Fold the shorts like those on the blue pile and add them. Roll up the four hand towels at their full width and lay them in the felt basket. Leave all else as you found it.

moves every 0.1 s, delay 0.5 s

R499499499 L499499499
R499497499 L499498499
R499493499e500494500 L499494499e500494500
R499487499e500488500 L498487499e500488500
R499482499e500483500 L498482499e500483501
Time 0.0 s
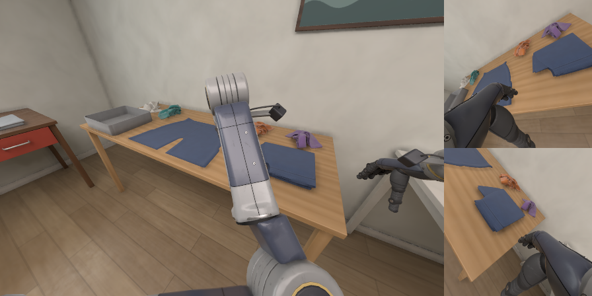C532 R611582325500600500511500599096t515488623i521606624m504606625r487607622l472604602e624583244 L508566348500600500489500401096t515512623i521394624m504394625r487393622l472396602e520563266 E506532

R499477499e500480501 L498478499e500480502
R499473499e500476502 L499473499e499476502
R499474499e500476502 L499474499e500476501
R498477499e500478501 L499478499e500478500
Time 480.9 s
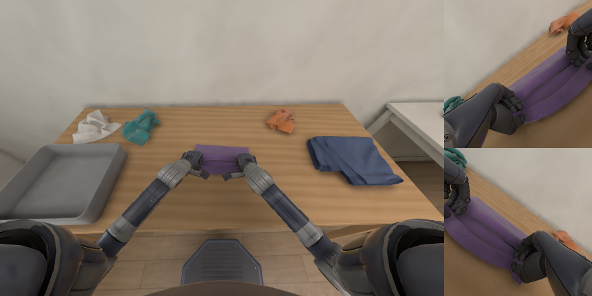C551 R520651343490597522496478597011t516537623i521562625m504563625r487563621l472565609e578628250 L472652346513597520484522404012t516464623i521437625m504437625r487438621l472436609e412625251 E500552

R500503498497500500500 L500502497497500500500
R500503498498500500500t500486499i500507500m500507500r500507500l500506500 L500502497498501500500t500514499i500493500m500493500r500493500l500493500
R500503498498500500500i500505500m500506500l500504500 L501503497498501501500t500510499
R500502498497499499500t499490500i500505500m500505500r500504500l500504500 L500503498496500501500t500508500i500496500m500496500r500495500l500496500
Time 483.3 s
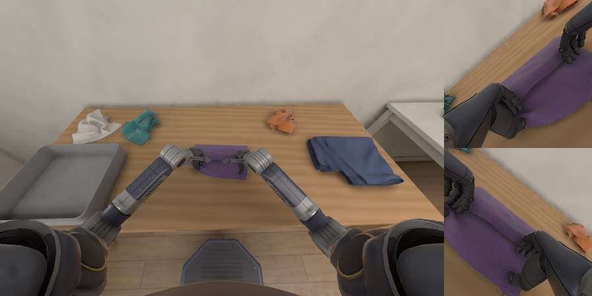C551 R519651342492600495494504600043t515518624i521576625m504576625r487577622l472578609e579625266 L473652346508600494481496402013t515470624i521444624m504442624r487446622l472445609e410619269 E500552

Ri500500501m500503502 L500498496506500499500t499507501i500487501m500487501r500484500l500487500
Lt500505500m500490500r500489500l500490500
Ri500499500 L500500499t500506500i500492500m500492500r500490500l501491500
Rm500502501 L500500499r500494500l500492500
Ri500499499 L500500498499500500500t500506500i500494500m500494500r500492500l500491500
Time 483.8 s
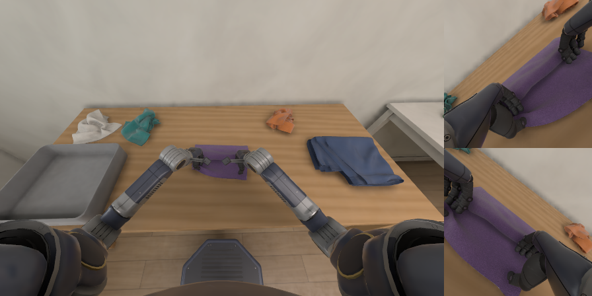C551 R519651342492600495494504600043t515518624i521577625m504576625r487577622l472578609e579625266 L472651345508600499482500402012t516470624i521443624m504443625r487446622l473445609e411621265 E500552

Lt500506500i500495500m500495500r500494500l500493499
L500500498t500506500i500494500m500494500r500494500l500494500
L500500498499500500500t500506500i500495500m500495500r500495500l500495500
L500499498t500505500i500495500m500495500r500495500l500495500
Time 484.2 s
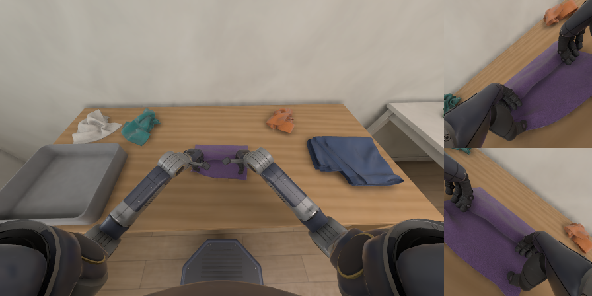C551 R519651343492600496494504600043t515518624i521576626m504576626r487577622l472578609e579625266 L472651345509599504482506402031t515476624i521430625m504430625r487431622l472430610e411622261 E500552

L500499499498500500500i500498500m500497500r500497500l500498500
Rm499502500 L501498500494500501500i500499500m500499500
L501498502493501502500t501495500i500502500m500501500r500507500l500507500
L500499503496501501500t501490500i500504500m500503500
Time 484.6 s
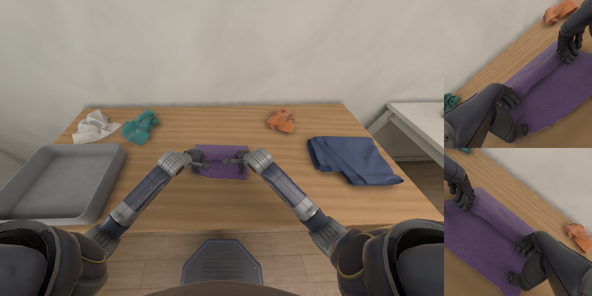C551 R520651343492600496494504600043t515518624i521575625m504576626r487577622l472578609e579625266 L472651344509600503482505402044t515483624i521423625m504424625r487423622l472421609e411622261 E500552

L500500502498500500500t501482498i500509499m500505499
L500500502t500500501i500501500m500501500r500501499l500501500
Lt500495499i500505499m500504499r500504499l500504500
Lt500493499i500506500m500505500r500505500l500505500
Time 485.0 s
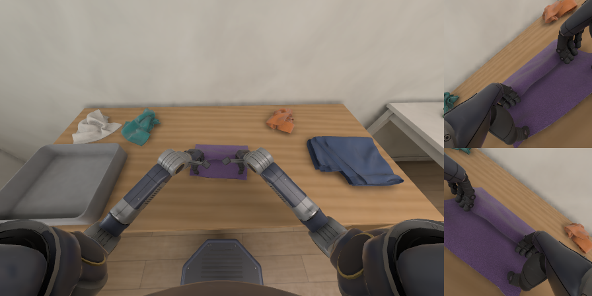C551 R520651343492600496494504600043t515518624i521575625m504576626r487577622l472578609e579625266 L472651344509600498482500402053t515487624i521419625m504419625r487419622l472416609e411621264 E500552

Rm500502501 L500500500t500493499i500505500m500504500
Lt500498500r500503500l500503500
Rm501502501 Lt500510501i500496500m500499500r500496500l500496500
Lt500511501i500494500m500497500r500494500l501494500
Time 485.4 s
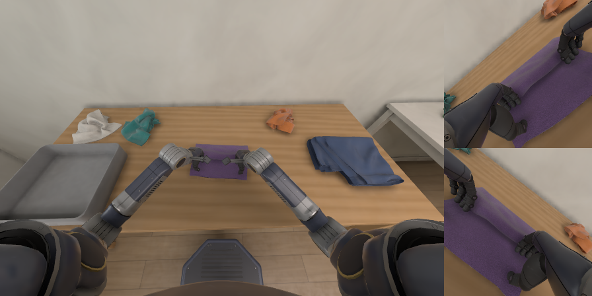C551 R519651342492600496494504600043t515518624i521575625m504576625r487577622l472578609e579625266 L473651345508599494481495402035t516474623i521426625m504423625r487425622l472423609e411620268 E500552

hold
Rm500501501
Ll500499500
R500501499501500500500 L500500499501500500500
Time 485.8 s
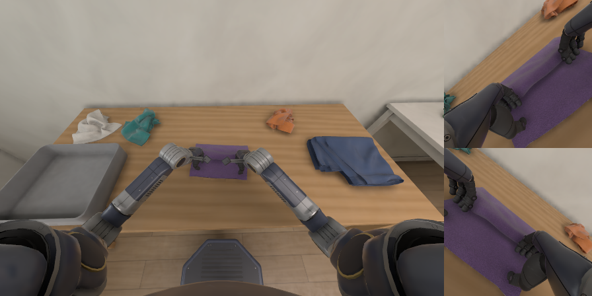C551 R519651342492600496494504600043t515518624i521575625m504576625r487577622l472578609e579625266 L472651346508600494481495402027t515471623i521430625m504427625r487430622l472428609e411620268 E500552

R501502498503500500500 L500502499504500499500
R501502498506501501500 L501503499507499499500
R501503498506501501500 L500503499507499499500
R501503498505500500500 L500503499505500499500
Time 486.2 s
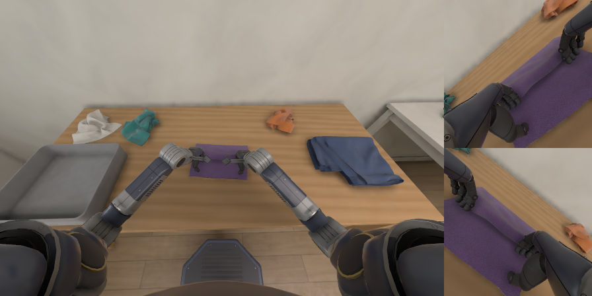C551 R520651343492600496494504600043t515518624i521575625m504576625r487577622l472578609e579625266 L472651346508600494481495402042t515481624i521424625m504424625r487424622l473422609e411620268 E500552

R500503499 Lm500500501
L501503500501500500500
Rt500499501m499501500 L500503500
Lt500500501
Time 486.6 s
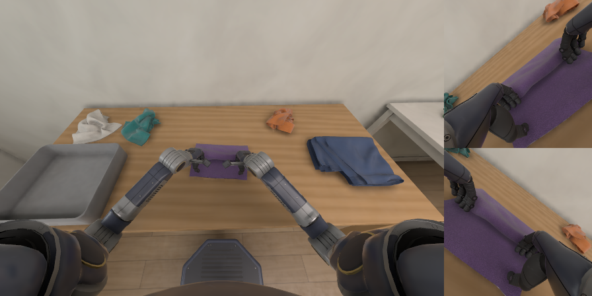C551 R520652342491600502495497600043t515518624i521575625m504576625r487577622l472578609e578626262 L473652346509600501482502402043t515482624i521424625m504425625r487424622l473422609e412622264 E500552

hold
Rm500500499
Ri500501500r500496500l500496500 Lt500498500i500503501m500502500r500502500l500502500
R500504501501501500500t500509499i500497500m501497499r500494500l500494500 L500503501t500491499i500503500m500503499r500505500l500506500
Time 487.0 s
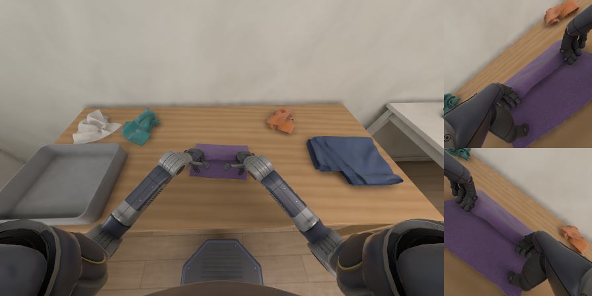C551 R520652343491599505494494600043t515518624i521575625m504576626r487577622l472578609e577627259 L473652346510599504482506402043t515482624i521424625m504425626r487424622l473422609e412623262 E500552

R500503502t501519496i500491499m500494499 L500503502501500500500t501482496i500508499m500506498r500505500
R500503502502500500500t502531491i500485497m500491498 L500503502t502470492i499514497m500509498r500505500l500505500
R501503503t503535487i499482495m500489497r500497500l500497500 L500502502502500500500t503468489i499517496m500510498r500504500l500504500
R501501502502500500500i499485496m500490498r500495500l500495500 L500501502t502477491i499514496m500509498r500505500l500504500
R501500501502500500500t501511496m500492499r500495500l500494500 L501500501502500500500t501488496i500509498m500508499r500506500l500506500
R500500500502500500500t501509497i500490498m500494500r500495500l500494500 L501499501502500500500t501494498i500508498r500506500l500506500
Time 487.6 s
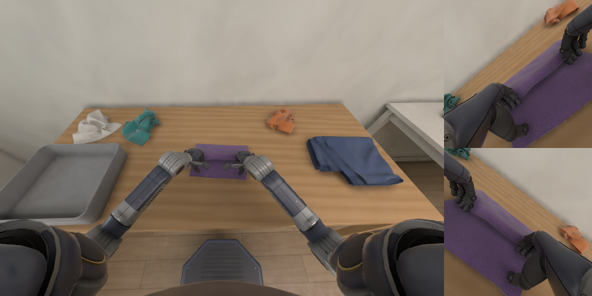C551 R520652343491599505494495600043t515518625i521575625m504576625r487575622l472577609e577627259 L473652346510599504482506402042t515482625i521425625m504425626r487425622l473423609e412623262 E500552

R500500501502501501500i500489498m500495500r500495500l501495500 L500500501502499499500r500505500l500505500
R500500502503501501500m500495500r500495500l501495500 L500500501502499499500t500494498i500509498m500505499r500505500l500505500
R500500501503500500500t501511496i500487497r500495500l500496500 L500500501503500500500t500493498
R500500501503500500500i500488496m500496499l500496500 L500500502503500500500t501491496i500510497m500505499
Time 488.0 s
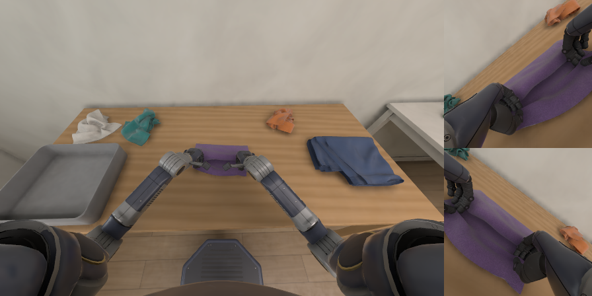C551 R520652344491599507495493600002t517547617i520562623m504565622r488568621l472571609e576627258 L473652347510599506482508402002t517454618i520439623m504436623r487432622l472430609e413623260 E500552

R501500501503500500500t501514494i500486495m501495499r500497500 L500500501503500499500t501486494i500513496m500506499r500503500l500502500e499500497
R501500500503500500500m501495499r500497500l500497500 L500500500504500499500l500502500
R501500499504501500500t501516492i499484494m500494498 L500499500504499499500t501483492i499515495m500507498l500502500
R500500499504501500500t501517492m500494498 L500500499504499499500t501481491i499517494m501507498r500502500l500503500
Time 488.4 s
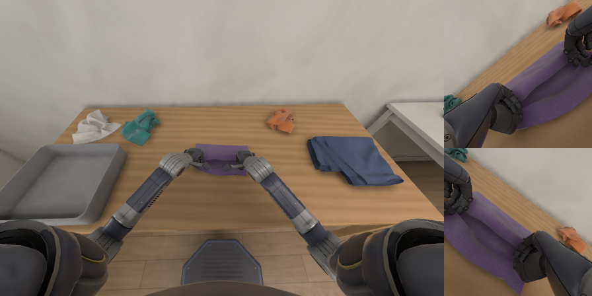C551 R520652345490599510495489599000t517546619i521561624m504560623r488562621l473564609e576628256 L473652348510599509483511402000t517454619i520439624m504439623r487439622l472437610e413624259 E500552

R500500499504500501500i498483494r500499500l500499500 L500500498504500499500t501483492i499516494r500502500
R500500499r500499500l500499500 L500500499502500500500t501485493r500503500l500503500
R500500499501500500500t501515493i499483494m500494498r500498500l500498500 Lt500487494i499515495m500506498
Rt501513494i500484494 Lt500490496i499513496m500505498
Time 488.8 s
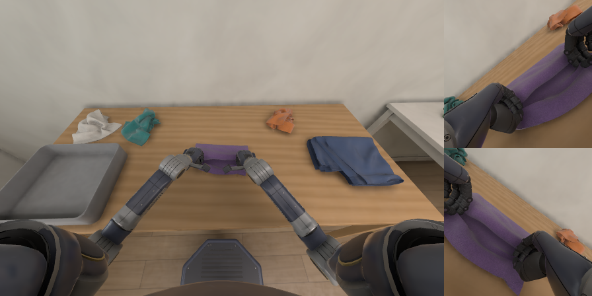C551 R520652346491598515495485599000t517547619i522561625m504558624r488558621l472560609e575629254 L473652349511598514483516403000t518453620i521439625m504442624r487442622l472440610e413624257 E500552

Rt502518491i500482493m501493497 Lt500487494i499515495m500506498r500501500
Rt502522489i499479492m501492497r500499500 Lt502478488i499520492m501509496r500502500l500501500
Rt502522488 Lt502476486i499521491
Rt502523487i499478491m500491496r500499500l500499500
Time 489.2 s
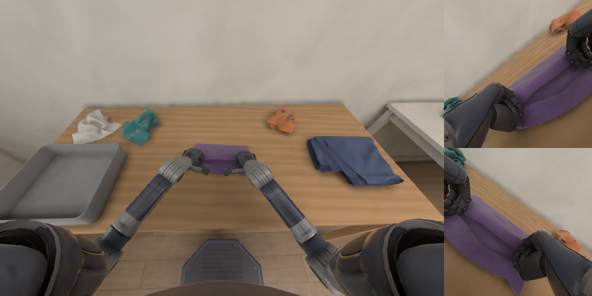C551 R520652346490597520496480598000t517547620i520561625m504558624r488556621l472558609e573630250 L473652349512597519484521404000t518453620i521439625m504443624r487444622l472443610e414625254 E500552

Ri499477491m500490496r500498500l500498500 Lt503476486m500509496
Rt502524487 Ll501501500
hold
Rt503524486r500499500 Lm501509496
Rt504524486i499477490m501490496r500498500l500499500 Li503522491
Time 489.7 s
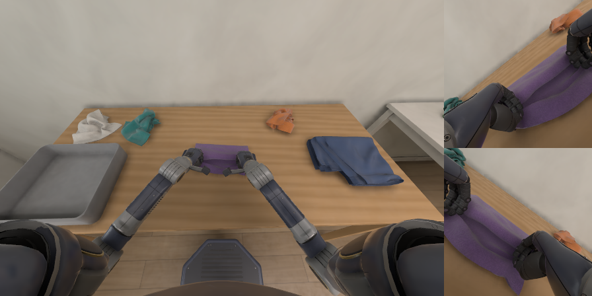C551 R520652346490597520496479598000t517547620i521561626m504557624r488555622l472556609e573630250 L473652349512597519484521404000t517453620i519440625m504444625r487447622l472445610e414625254 E500552

R501499500 L500499499
R501495500 L500495499m501509496
R501491499t505524486i503476490 L500491499t502483490i495516493m500505498r500502500l500501500
R500488499 L500488499t503489493i495509496
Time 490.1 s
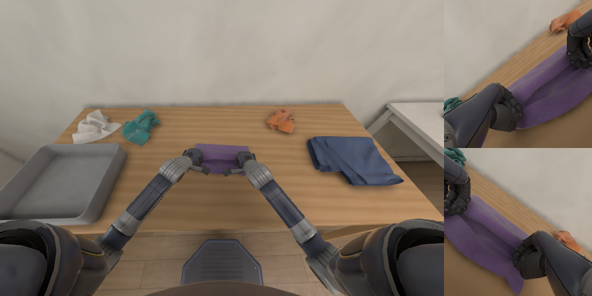C551 R520652346490597520496479598000t516548620i520561626m503556624r488553622l472554609e573630250 L473652349512597519484521404000t516452620i517440625m503444625r487447622l473446610e414625254 E500552

R500487499 L501487499t503489494
R501487499t505525486 L501487498500499500500t501516510i499497503m500500503r500504500l500505500
R501487500500499500500 L500487497m501501503
R501487500500498500500 L500487496500498500500i500499502m501500502r501499499l500502500
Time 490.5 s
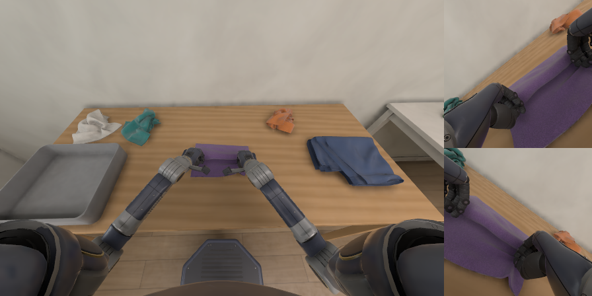C551 R520651346490597520496479598000t515548620i517561626m502556625r488551622l472553609e573630250 L473651349512598519484520403000t516441615i524452621m504450622r487448622l473446610e414625254 E500552

R502487500500498500500l501499500 L501486496t502510504i499502499m501502499l500497499
R501489500500498500500i502475490 L501488496500498500500t502507503i499504498r500497500
R501493500 L500494498t501512504i500502500m500501499l500497500
R500498499 Lt500512504i500501501
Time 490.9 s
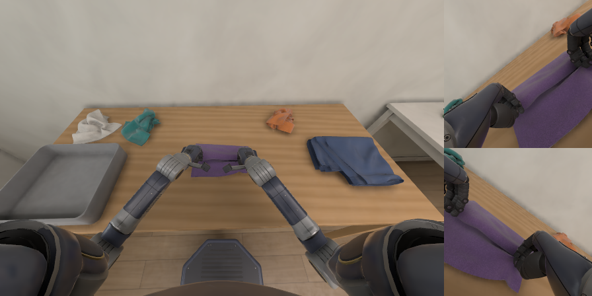C551 R520645346490597520496479598000t515548620i518561626m502556625r488551622l472553609e574629253 L473645349512597519485521403000t513441617i521448624m503450625r487451622l472449610e414625256 E500552

Rt503525485m502490495r500499500 Li500500501
R500499499 L500499499t500512503i500500501
Lt499511503i501500500m500499501
Rm501490495 Lt499511503m500499501
